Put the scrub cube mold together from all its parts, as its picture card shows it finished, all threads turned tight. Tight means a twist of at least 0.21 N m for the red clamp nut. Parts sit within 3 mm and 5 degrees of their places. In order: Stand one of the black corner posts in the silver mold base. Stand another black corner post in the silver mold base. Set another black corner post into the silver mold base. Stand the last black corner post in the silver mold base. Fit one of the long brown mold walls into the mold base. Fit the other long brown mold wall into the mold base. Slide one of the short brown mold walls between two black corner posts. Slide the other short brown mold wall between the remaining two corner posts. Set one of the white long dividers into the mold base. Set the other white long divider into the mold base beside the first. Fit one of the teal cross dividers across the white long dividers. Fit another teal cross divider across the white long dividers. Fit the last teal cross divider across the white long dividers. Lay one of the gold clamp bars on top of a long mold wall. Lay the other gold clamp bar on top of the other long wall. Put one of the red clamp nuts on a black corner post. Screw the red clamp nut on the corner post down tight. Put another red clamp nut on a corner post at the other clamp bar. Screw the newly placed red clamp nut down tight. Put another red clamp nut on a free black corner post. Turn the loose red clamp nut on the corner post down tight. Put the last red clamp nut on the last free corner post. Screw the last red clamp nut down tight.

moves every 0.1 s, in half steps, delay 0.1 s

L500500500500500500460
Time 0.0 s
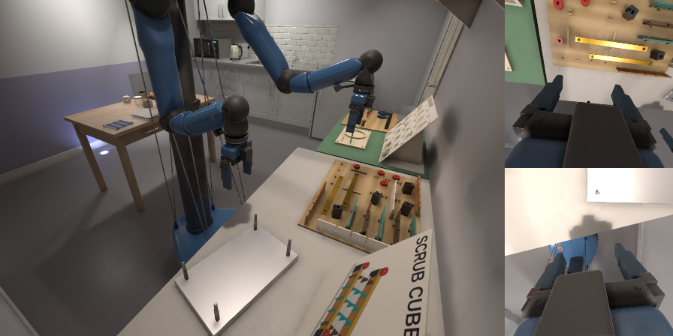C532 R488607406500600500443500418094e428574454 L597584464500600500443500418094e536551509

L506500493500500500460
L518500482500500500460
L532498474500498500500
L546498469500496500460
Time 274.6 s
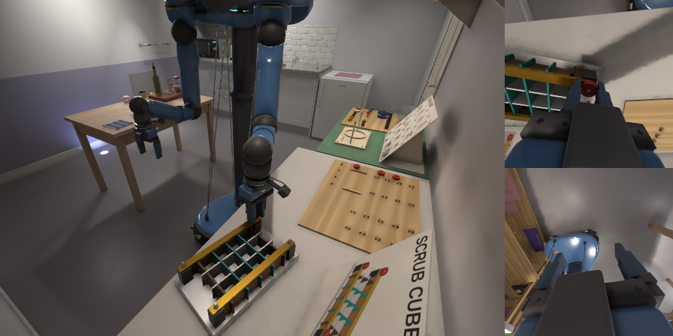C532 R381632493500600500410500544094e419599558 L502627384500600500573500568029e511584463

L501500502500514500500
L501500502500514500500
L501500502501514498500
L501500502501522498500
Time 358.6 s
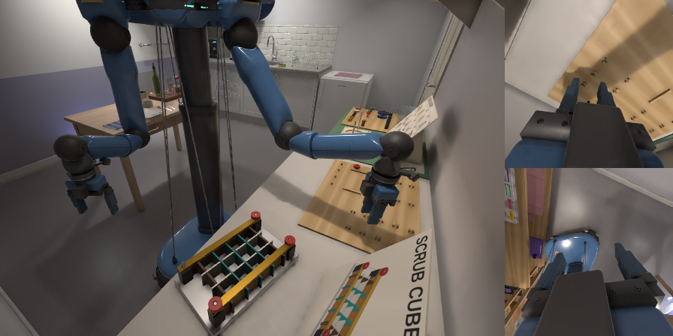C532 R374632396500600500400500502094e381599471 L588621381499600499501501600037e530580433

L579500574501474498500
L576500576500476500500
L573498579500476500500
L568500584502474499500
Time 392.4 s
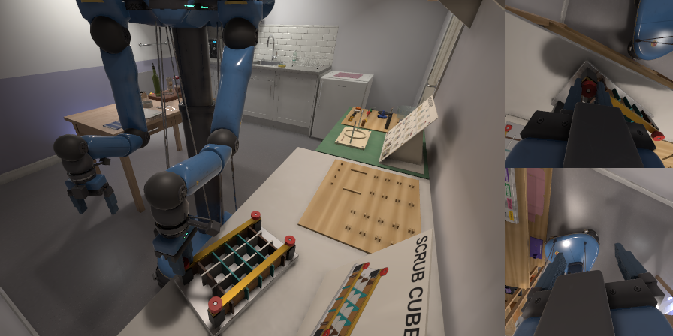C532 R374632396500600500400500502094e381599471 L457627342500600500536500593028e476581419

L500498500500550500500
L500498500500546500500
L500498500500546500500
L500498500500546500500
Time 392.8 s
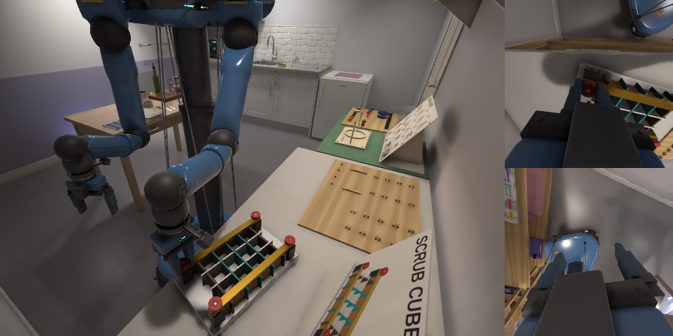C532 R374632396500600500400500502094e381599471 L457627342500600500568500573028e476581419

L500498500500546500500
L500498500500548500500
L500498500500546500500
L500498500500530500500
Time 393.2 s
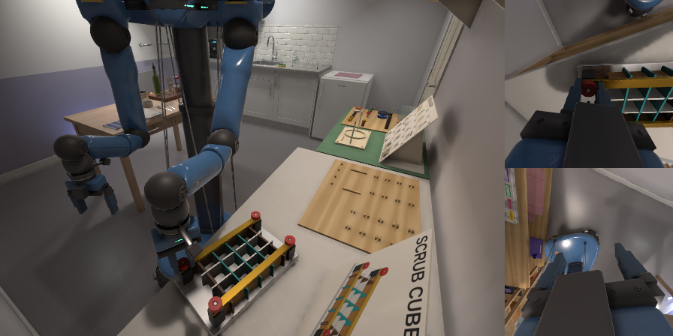C532 R374632396500600500400500502094e381599471 L457627342500600500588500547028e476581419

hold
hold
L499498502500502500513
hold
hold
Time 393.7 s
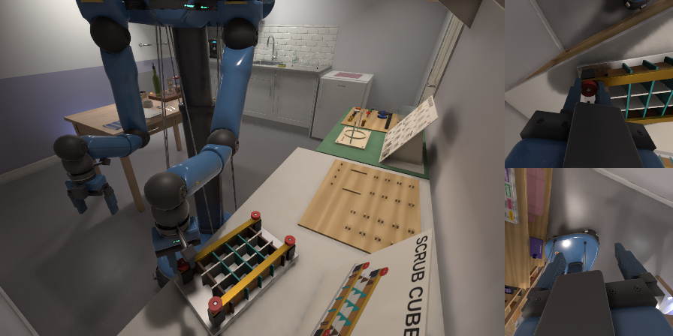C532 R374632396500600500400500502094e381599471 L457627342500600500592500540028e476581418

hold
L500496500
L500484500
L500474500
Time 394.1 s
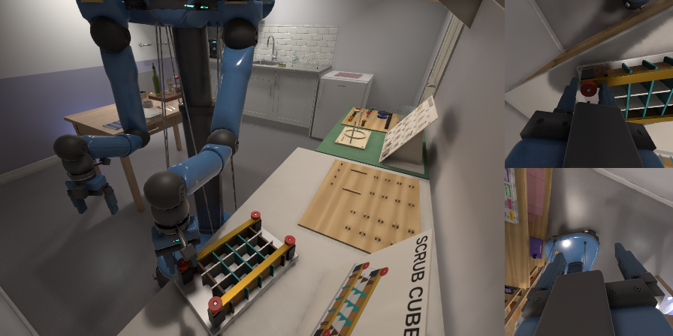C532 R374632396500600500400500502094e381599471 L457627342500600500592500539041e476581418

L495474503
L488478507
L471484515
L453490526
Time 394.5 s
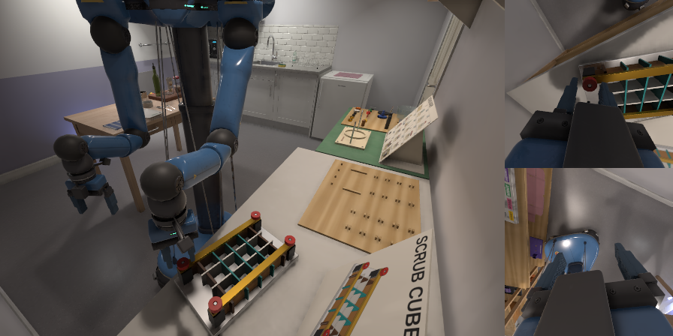C532 R374632396500600500400500502094e381599471 L456622342500600500592500539041e475580418

L432492535
L420492542
L414492546
L412492546
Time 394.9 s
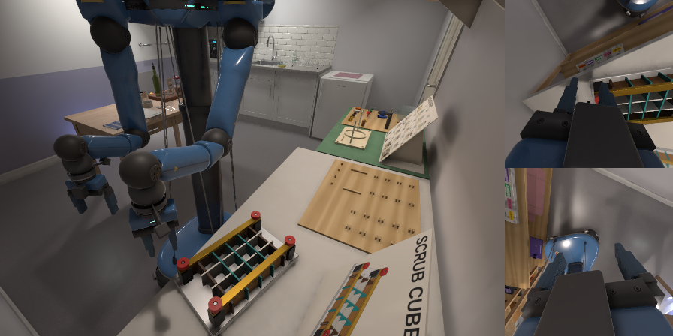C532 R374632396500600500400500502094e381599471 L442620350500600500592500539041e469582422

L412492546
L412492546
L412492546
L415492544
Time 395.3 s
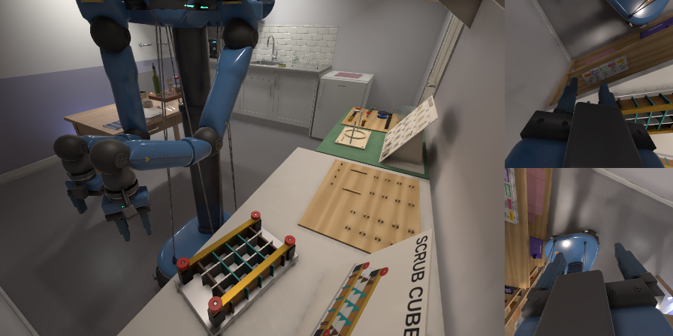C532 R374632396500600500400500502094e381599471 L422618360501600500592500539041e461582426

L420492542
L426492539
L444494530
L464496519
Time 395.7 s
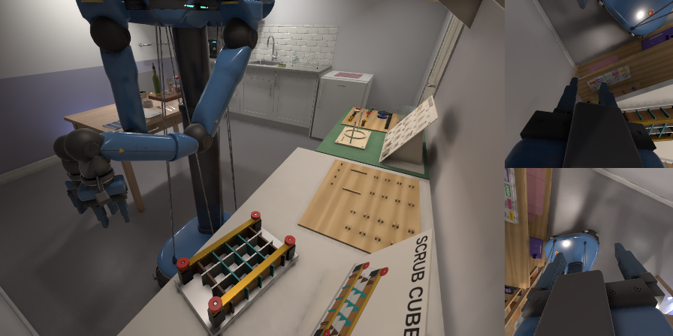C532 R374632396500600500400500502094e381599471 L404616369501600500592499539041e453580429

L483498510
hold
hold
hold
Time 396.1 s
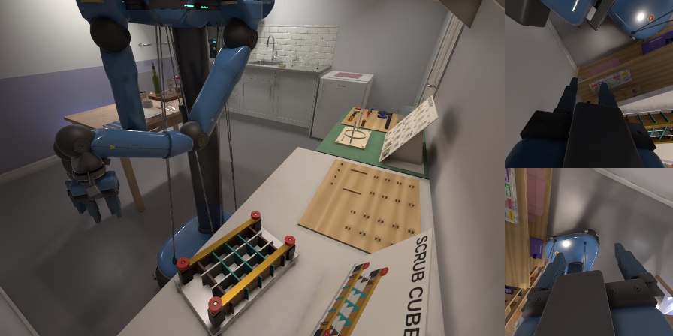C532 R374632396500600500400500502094e381599471 L399616372500600500592500539041e451579429

hold
L500500500
hold
hold
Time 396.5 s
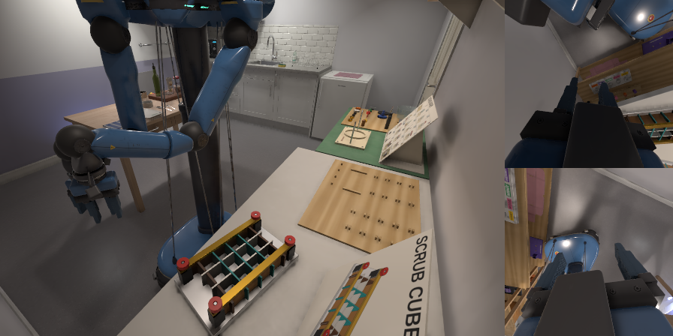C532 R374632396500600500400500502094e381599471 L399616372500600500592500539041e451579429

L500500500
hold
hold
hold
